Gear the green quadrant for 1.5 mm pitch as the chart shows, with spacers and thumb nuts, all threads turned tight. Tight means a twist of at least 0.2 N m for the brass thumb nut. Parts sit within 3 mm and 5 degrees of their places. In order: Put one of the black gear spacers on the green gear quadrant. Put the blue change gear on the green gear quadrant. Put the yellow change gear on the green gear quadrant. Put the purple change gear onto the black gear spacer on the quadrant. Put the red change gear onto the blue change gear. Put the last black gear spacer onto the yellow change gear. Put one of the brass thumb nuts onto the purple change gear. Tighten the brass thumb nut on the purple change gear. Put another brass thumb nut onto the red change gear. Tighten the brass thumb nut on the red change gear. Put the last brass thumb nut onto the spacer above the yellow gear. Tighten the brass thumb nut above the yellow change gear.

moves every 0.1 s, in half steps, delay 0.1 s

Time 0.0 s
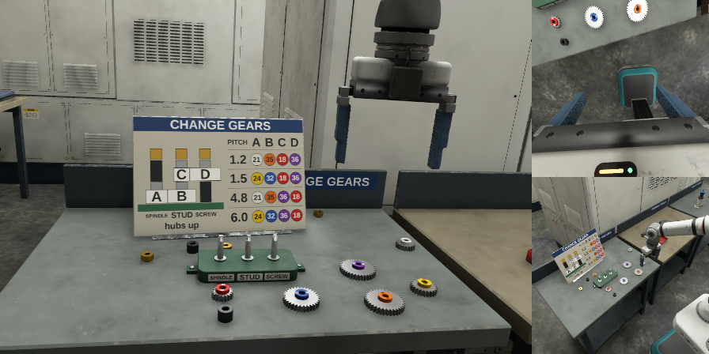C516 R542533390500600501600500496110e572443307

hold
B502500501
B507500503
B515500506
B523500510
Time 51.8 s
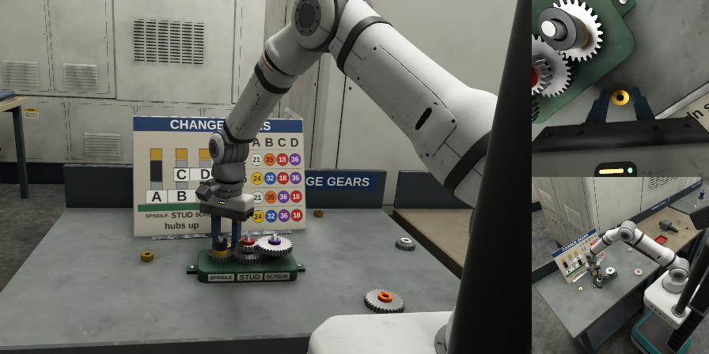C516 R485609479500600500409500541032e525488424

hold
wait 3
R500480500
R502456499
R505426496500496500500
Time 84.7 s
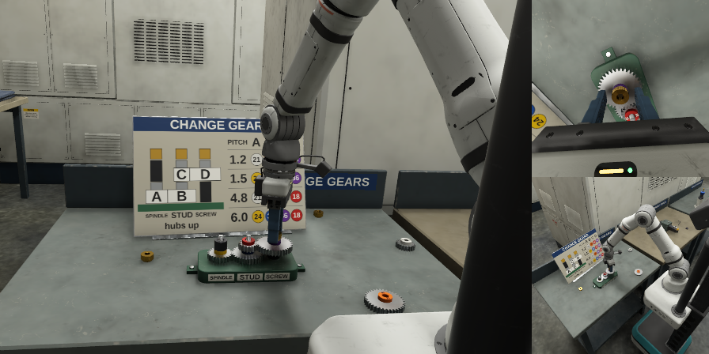C516 R511592460500600500483500402043e542462409

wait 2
R496478498500496500500
R487460499500486500500
R460458502500454500500
R431474503500422500500
R410494506500402500500
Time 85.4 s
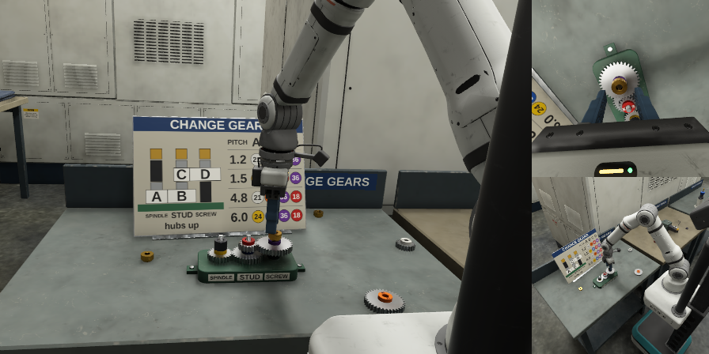C516 R508586460500600500496500400043e542460406

R408506505500396500500
R409512504498394501500
R408514505498394501500
R408514505500394503500
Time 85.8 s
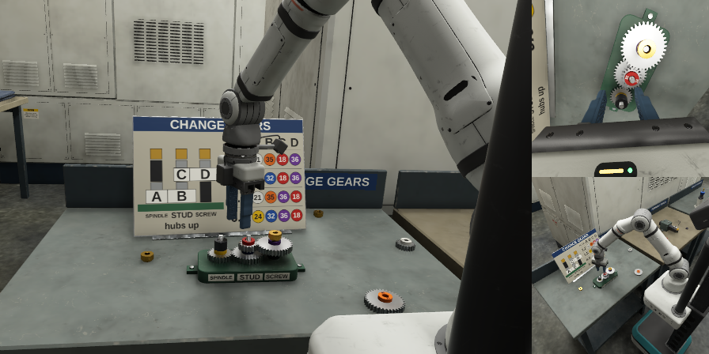C516 R490586461500600500561500421043e533466407

R408514505500396503500
R409512504501396502500
R408514505500394500500
R408514505500394500500
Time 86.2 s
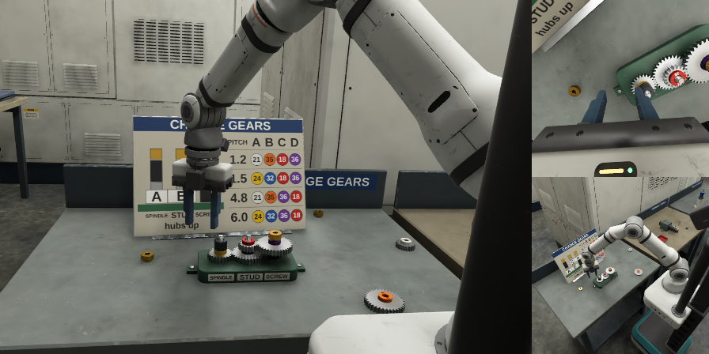C516 R471589462500600500598500482043e523474409

R409518504498396501500
R412528505500398503500
R418542503500404503500
R442548502501432502500
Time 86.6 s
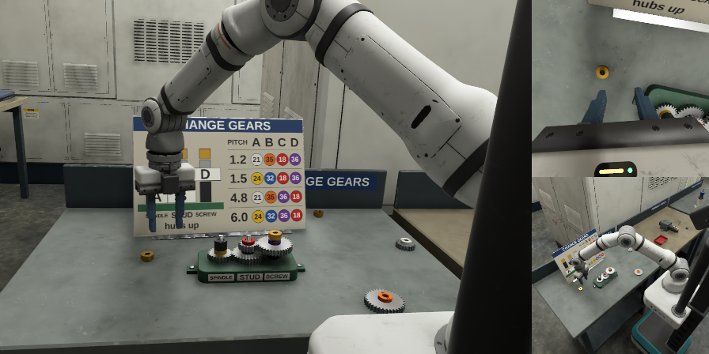C516 R453592463500600500585500552043e512486411

R470546502500464500500
R491528501
hold
hold
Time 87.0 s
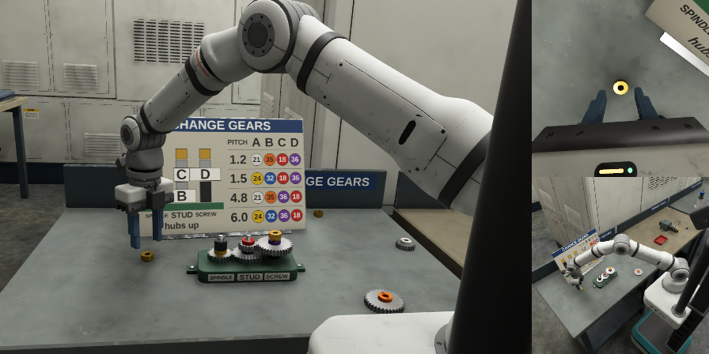C516 R444601464501600500564500577043e506496412

hold
hold
R501514502
R501530502500500500492
